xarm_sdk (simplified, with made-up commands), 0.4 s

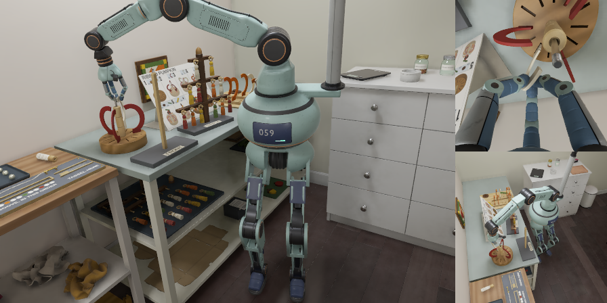R 32 -661 953, -20 2 -98, 31 -95 -8, 1, tips 0 -11 147, 6 4 146, -5 5 147. Base. Camera 1241 202 1283, -87 -28 -40, -28 96 -7
arm.set_servo_cartesian([32.2, -661.4, 953.4, -175.5, 10.6, 18.7])
arm.set_gripper_position(4)
arm.move_thumb(0.0, -10.8, 146.6)
arm.move_index(5.9, 4.4, 146.0)
arm.move_middle(-4.9, 4.6, 146.7)
base.move(0.0, 0.0, 0.0)

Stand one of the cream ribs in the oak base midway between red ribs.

arm.set_servo_cartesian([32.0, -660.7, 943.4, -175.4, 10.6, 18.7])
arm.set_gripper_position(69)
arm.move_thumb(0.0, 6.5, 136.4)
arm.move_index(-13.5, -8.3, 130.5)
arm.move_middle(16.5, -9.2, 129.7)
base.move(-0.1, 0.0, 0.0)
